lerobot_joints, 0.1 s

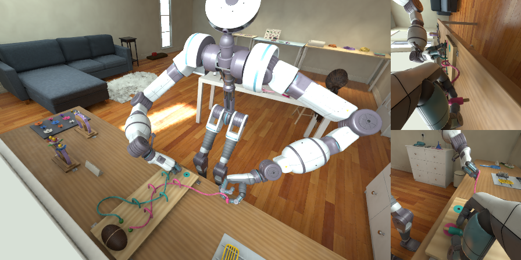R joints 56 36 -56 99 91 -80 -38, 491 -45 28, -43 -2 -90, -5 100 0, 14, tips 24 34 133, 26 82 135, 9 54 93. L joints 2 75 -25 124 16 -3 -32, 510 301 56, 82 0 -57, -1 100 -1, 3, tips 24 -39 134, 27 -71 136, 9 -55 82. Torso joints 500. Base. Camera 1014 422 813, -69 -43 -59, -57 82 5
{"right_j1.pos": 55.8, "right_j2.pos": 36.5, "right_j3.pos": -56.5, "right_j4.pos": 99.3, "right_j5.pos": 91.2, "right_j6.pos": -79.6, "right_j7.pos": -38.4, "right_grip.pos": 12, "right_thumb_x.pos": 24.2, "right_thumb_y.pos": 34.0, "right_thumb_z.pos": 132.8, "right_index_x.pos": 26.1, "right_index_y.pos": 82.3, "right_index_z.pos": 134.8, "right_middle_x.pos": 8.5, "right_middle_y.pos": 54.2, "right_middle_z.pos": 92.7, "left_j1.pos": 1.6, "left_j2.pos": 74.8, "left_j3.pos": -24.6, "left_j4.pos": 124.1, "left_j5.pos": 16.3, "left_j6.pos": -2.6, "left_j7.pos": -32.4, "left_grip.pos": 3, "left_thumb_x.pos": 23.8, "left_thumb_y.pos": -39.5, "left_thumb_z.pos": 133.6, "left_index_x.pos": 27.5, "left_index_y.pos": -71.2, "left_index_z.pos": 135.8, "left_middle_x.pos": 8.8, "left_middle_y.pos": -54.7, "left_middle_z.pos": 81.7, "t1.pos": 500.0, "forward.pos": 0.0, "left.pos": 0.0, "turn_left.pos": 0.0}

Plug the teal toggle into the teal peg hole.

{"right_j1.pos": 55.5, "right_j2.pos": 36.1, "right_j3.pos": -56.8, "right_j4.pos": 98.1, "right_j5.pos": 91.2, "right_j6.pos": -79.7, "right_j7.pos": -39.2, "right_grip.pos": 7, "right_thumb_x.pos": 24.3, "right_thumb_y.pos": 38.0, "right_thumb_z.pos": 132.8, "right_index_x.pos": 26.1, "right_index_y.pos": 78.4, "right_index_z.pos": 134.8, "right_middle_x.pos": 8.5, "right_middle_y.pos": 54.3, "right_middle_z.pos": 92.8, "left_j1.pos": 1.6, "left_j2.pos": 74.8, "left_j3.pos": -24.6, "left_j4.pos": 124.1, "left_j5.pos": 16.3, "left_j6.pos": -2.6, "left_j7.pos": -32.4, "left_grip.pos": 0, "left_thumb_x.pos": 25.0, "left_thumb_y.pos": -43.7, "left_thumb_z.pos": 131.6, "left_index_x.pos": 28.2, "left_index_y.pos": -66.6, "left_index_z.pos": 133.8, "left_middle_x.pos": 8.7, "left_middle_y.pos": -54.6, "left_middle_z.pos": 81.8, "t1.pos": 500.0, "forward.pos": -0.1, "left.pos": 0.0, "turn_left.pos": 0.0}
